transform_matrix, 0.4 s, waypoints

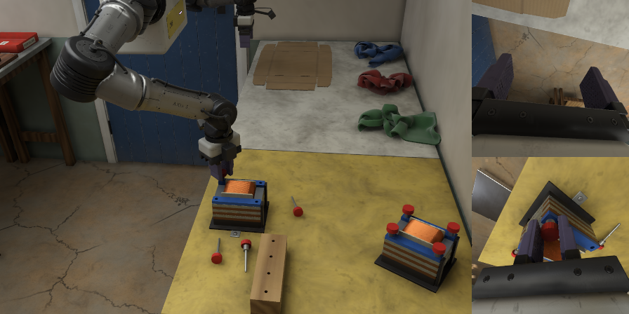R 289 -449 110, 0 0 -100, 69 73 0, 23. L 262 364 179, 0 0 -100, 0 -100 0, 94. Base. Camera 488 -1437 793, -13 83 -54, 99 13 -4
right matrix: -0.727 0.687 0.001 0.289 0.687 0.727 0.002 -0.449 0.000 0.002 -1.000 0.110; gripper: 0.023
left matrix: 1.000 0.000 -0.001 0.262 0.000 -1.000 0.000 0.364 -0.001 0.000 -1.000 0.179; gripper: 0.094
base: 0.000 0.000 0.000

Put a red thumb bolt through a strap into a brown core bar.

right matrix: 0.084 0.996 0.003 0.289 0.996 -0.084 0.004 -0.449 0.004 0.003 -1.000 0.110; gripper: 0.000
base: 0.001 0.000 0.000
